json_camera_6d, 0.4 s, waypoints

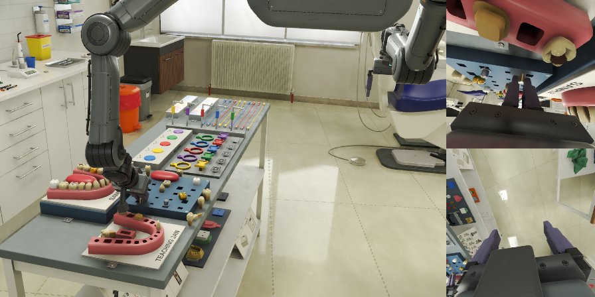R 566 -193 1582, -3 93 37, 97 11 -22, 94. L -247 144 1366, 15 47 87, -96 -13 24, 13. Base. Camera 690, 3 -93 -37
{"right": {"position": [0.566, -0.193, 1.582], "rotation": [0.242, -0.349, 0.905, 0.970, 0.113, -0.216], "gripper": 0.094}, "left": {"position": [-0.247, 0.144, 1.366], "rotation": [-0.224, 0.876, -0.428, -0.962, -0.129, 0.240], "gripper": 0.013}, "base": [0.000, 0.000, 0.000]}

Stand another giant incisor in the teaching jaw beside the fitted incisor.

{"right": {"position": [0.566, -0.193, 1.583], "rotation": [0.242, -0.349, 0.905, 0.970, 0.113, -0.216], "gripper": 0.094}, "left": {"position": [-0.239, 0.130, 1.337], "rotation": [-0.542, 0.776, -0.322, -0.829, -0.430, 0.357], "gripper": 0.010}, "base": [0.000, 0.000, 0.000]}
